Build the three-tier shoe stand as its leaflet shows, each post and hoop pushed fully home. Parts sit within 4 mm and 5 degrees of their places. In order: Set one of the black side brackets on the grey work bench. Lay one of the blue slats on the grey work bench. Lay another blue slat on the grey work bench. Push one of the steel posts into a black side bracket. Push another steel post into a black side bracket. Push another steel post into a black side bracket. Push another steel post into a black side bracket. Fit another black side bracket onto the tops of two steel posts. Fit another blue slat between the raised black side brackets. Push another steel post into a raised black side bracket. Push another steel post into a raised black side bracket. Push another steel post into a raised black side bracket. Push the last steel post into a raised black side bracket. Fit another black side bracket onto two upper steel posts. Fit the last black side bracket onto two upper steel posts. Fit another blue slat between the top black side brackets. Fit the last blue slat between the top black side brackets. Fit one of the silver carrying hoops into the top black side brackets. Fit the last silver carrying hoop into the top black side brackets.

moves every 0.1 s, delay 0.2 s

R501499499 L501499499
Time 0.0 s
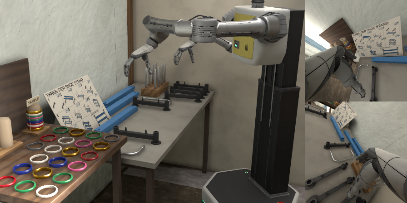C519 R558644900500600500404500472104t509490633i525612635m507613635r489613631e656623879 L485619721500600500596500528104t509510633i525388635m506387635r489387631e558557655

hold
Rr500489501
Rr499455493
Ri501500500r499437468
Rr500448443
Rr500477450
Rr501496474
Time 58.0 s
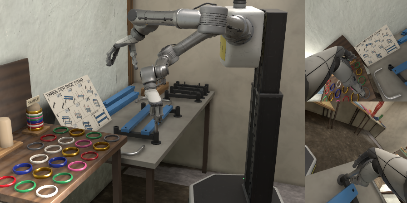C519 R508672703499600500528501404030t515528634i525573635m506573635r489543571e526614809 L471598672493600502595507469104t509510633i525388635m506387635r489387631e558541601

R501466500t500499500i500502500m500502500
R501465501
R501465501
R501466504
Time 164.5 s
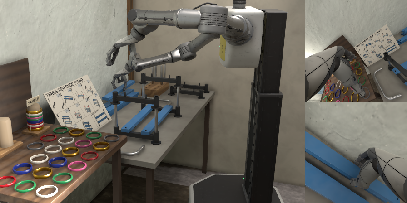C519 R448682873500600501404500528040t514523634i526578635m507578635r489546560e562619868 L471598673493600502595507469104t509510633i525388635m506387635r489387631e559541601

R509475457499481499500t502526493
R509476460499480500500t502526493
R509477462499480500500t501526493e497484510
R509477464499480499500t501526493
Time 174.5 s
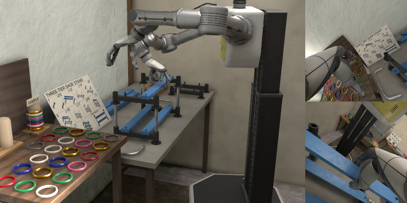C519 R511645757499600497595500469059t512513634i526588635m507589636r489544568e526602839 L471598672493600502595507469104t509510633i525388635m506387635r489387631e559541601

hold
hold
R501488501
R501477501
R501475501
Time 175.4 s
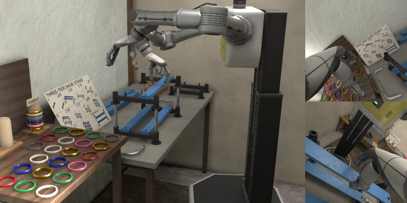C519 R511635757499600497595500469059t512513634i526588635m507588635r489544571e524597840 L471598672493600502595507469104t509510633i525388635m506387635r489387631e559541601

hold
Re496488502
Re490467506
Re487452507
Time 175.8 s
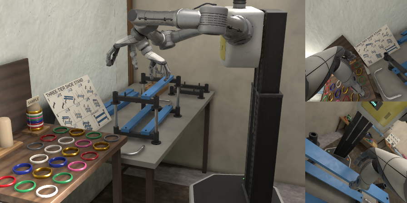C519 R511635757499600497595500469059t512513634i526588635m507588635r489544571e523595840 L471598672493600502595507469104t509510633i525388635m506387635r489387631e559541601

Re488448505
R501498501e489447500
Re491448497
Re492449492
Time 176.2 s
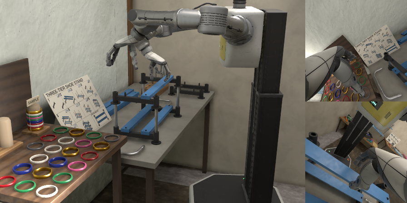C519 R512635757499600497595500469059t512513634i526588635m507588635r489544571e518573842 L471598672493600502595507469104t509510633i525388635m506387635r489387631e559541601

Re494452488
Re495453484
Re497465486
hold
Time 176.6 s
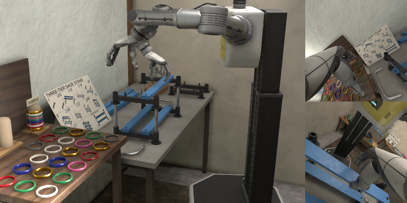C519 R511635757499600497595500469059t512513634i526588635m507588635r489544571e515552838 L471598672493600502595507469104t509510633i525388635m506387635r489387631e559541601

hold
hold
R501486501500504500500t500499500i499502500m500501500e502491502
R501471501500508500500e505481506
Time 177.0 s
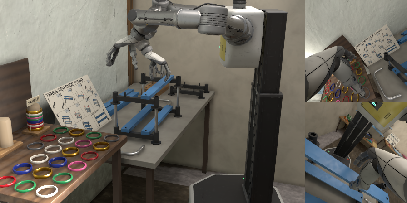C519 R511635757499600497595500468059t512513634i526588635m507588635r489544571e515548836 L471598672493600502595507469104t509510633i525388635m506387635r489387631e559541601

R501458501500511500500e509474511
R502452502500514500500e512472514
R501449502500517499500e515471517
R501449502499518499500e517470517
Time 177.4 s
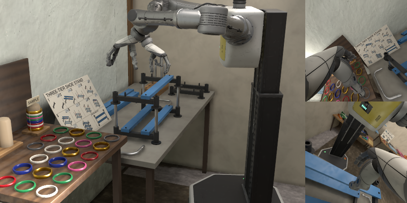C519 R511619757498600497589500454061t512512634i525590635m507589635r489544571e519537841 L471598672493600502595507469104t509510633i525388635m506387635r489387631e559541601

R501451503499519499500e519471517
R501454503500519499500e519473515
R501457503500519499500e520475514
R500459504500518500500e521476514
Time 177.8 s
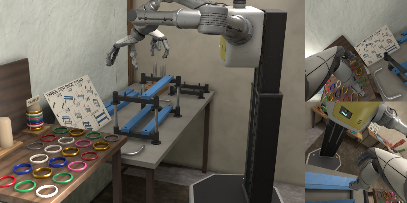C519 R511598758498600497572499431061t512512634i525590635m507589635r489544571e528523849 L471598672494600502595507469104t509510633i525388635m506387635r489387631e559541601

R500460505499518500500e521477512
R500461505499519499500e522477511
R500463506500519499500
R500464507500518500500
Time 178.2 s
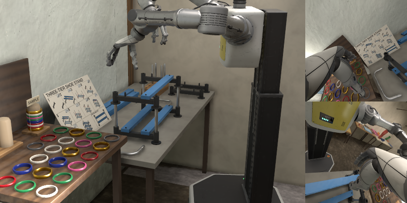C519 R511579759498600497547499412061t512512634i525590635m507589635r489544571e538512854 L471598672493600502595507469104t509510633i525388635m506387635r489387631e559541601

R500465509500518500500
R499467512500519500500e526482511
R498473518500519500500e527485513
R497481523499519500500e527491516
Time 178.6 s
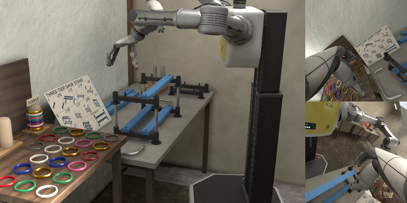C519 R510566763498600498525499403061t512512634i525590635m507589635r489544571e549504859 L471598672493600502595507469104t509510633i525388635m506387635r489387631e559541601

R494495528499518500500e524497517
R491507530500518500500
R489512529500519500500
R488513527500519500500
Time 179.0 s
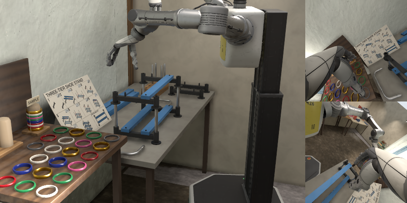C519 R507563773498600498497498400061t512512634i525590635m507589635r489544571e560501867 L471598672493600502595507469104t509510633i525388635m506387635r489387631e559541601

R488514526500518500500
R488514526501518500500
R487515525501519500500e511498505
R486514525500519500500e510497503
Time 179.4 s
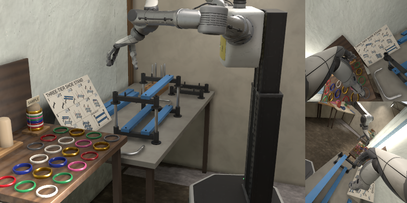C519 R500570786499600499466498406061t512512634i525590635m507589635r489544571e567503872 L471598672493600502595507469104t509510633i525388635m506387635r489387631e559541601

R486515525500518501500
R485515525501519501500
R485515524501519500500
R486514522501517500500
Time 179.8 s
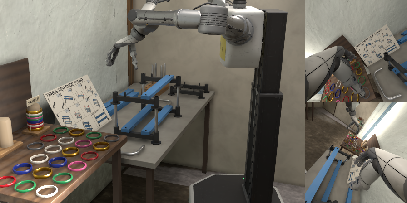C519 R494576795499600499444498417061t512512634i525590635m507589635r489544571e571503874 L471598672493600502595507469104t509510633i525388635m506387635r489387631e559541601

R491509514500511501500
R497503506
hold
hold
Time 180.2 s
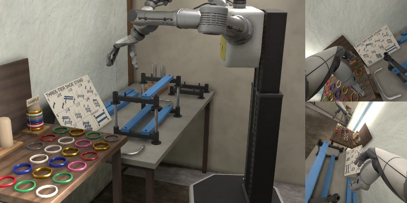C519 R490580801499600499431498428061t512512634i525590635m507589635r489544571e572503875 L471598673493600502595507469104t509510633i525388635m506387635r489387631e559541601

R494506510501508500500e496511506
R487513520501515500500e495517509
R483517526500518500500e494519510
R483517526500519500500e494518509
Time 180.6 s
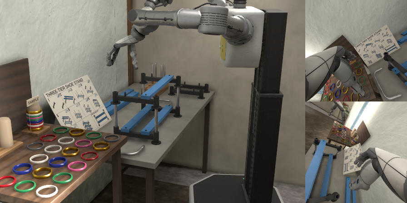C519 R487583805499600500423499436061t512512634i525590635m507589635r489544571e571507877 L471598672493600502595507469104t509510633i525388635m506387635r489387631e559541601

R483517526500520500500e493515506
R483517525500519501500e492512503
R482518525500519501500
R482521526500519501500
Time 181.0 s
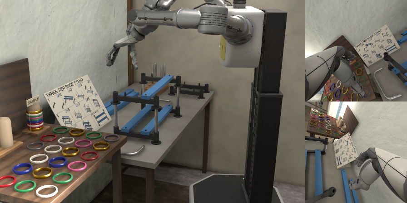C519 R478591817499600500407499463061t512512634i525590635m507589635r489544571e569513880 L471598673493600502595507469104t509510633i525388635m506387635r489387631e559541601

R482523526500519500500
R482525525500519500500
R483528524500519500500
R483531524501519501500
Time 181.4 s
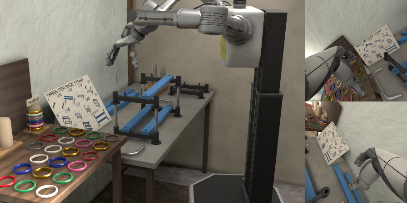C519 R470601828500600500400500490061t512512634i525590635m507589635r489544571e564518880 L471598673493600502595507469104t509510633i525388635m506387635r489387631e559541601

R483535524501519501500e478519496
R484539524500519500500e476520494
R485543523500518500500e475525494
R485547521500517501500e475529494
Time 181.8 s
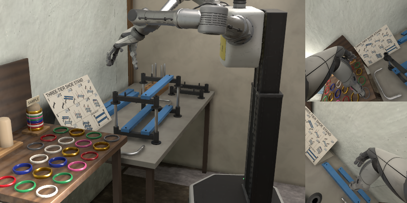C519 R463615837500600500401500515061t512512634i525590635m507589635r489544571e556526879 L471598673493600502595507469104t509510633i525388635m506387635r489387631e559541601

R487549519500514501500e475532493
R489550517501511500500e477533493
R491551514501506501500e480537494
R493552512500502501500e483537494
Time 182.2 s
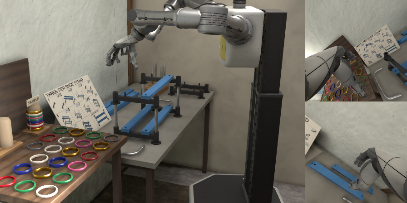C519 R456638846501600500407501536061t512512634i525590635m507589635r489544571e547538877 L471598673493600502595507469104t509510633i525388635m506387635r489387631e559541601

R494553510
R495553508
R497553506
R498551504e490541491
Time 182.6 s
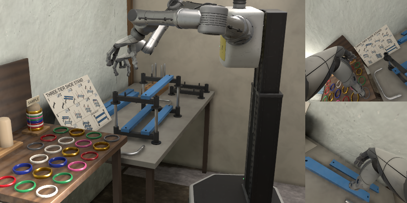C519 R453661850501600500407501537061t512512634i525590635m507589635r489544571e541554875 L471598673493600502595507469104t509510633i525388635m506387635r489387631e559541601

R499546503
R500539502
R501530501
R501522500
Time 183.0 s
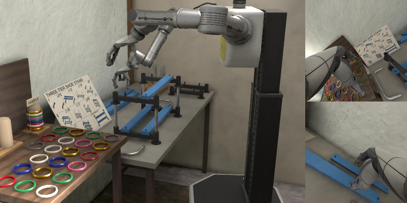C519 R453679851501600500407501537061t512512634i525590635m507589635r489544571e538569872 L471598673493600502595507469104t509510633i525388635m506387635r489387631e559541601

R501512500
R501505499
hold
hold
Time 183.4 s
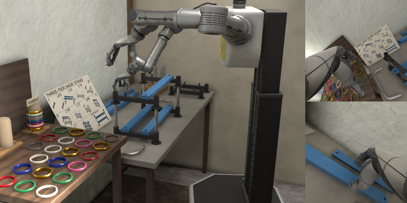C519 R453684851500600500407500537061t512512634i525590635m507589635r489544571e538575871 L471598673493600502595507469104t509510633i525388635m506387635r489387631e559541601

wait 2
R501509500
R501519500e495516491
R501524500
R501524500
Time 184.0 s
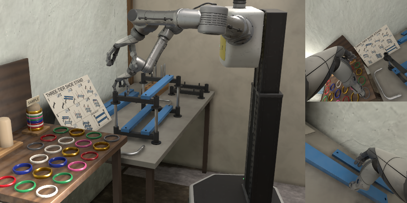C519 R453687851500600500407500537061t512512634i525590635m507589635r489544571e537579869 L471598673493600502595507469104t509510633i525388635m506387635r489387631e559541601

R501520500
R501514500
R501507499
R501502499
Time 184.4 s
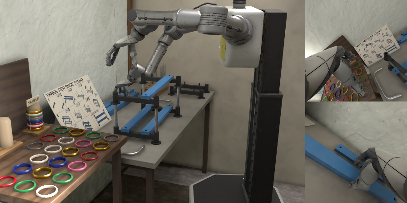C519 R453697851500600500407500537061t512512634i525590635m507589635r489544571e537586867 L471598673493600502595507469104t509510633i525388635m506387635r489387631e559541601

hold
Rt500502500i500498500m500499500
Rt501505500i500495500m500495500
hold
Rt501504500i500495500m500495500
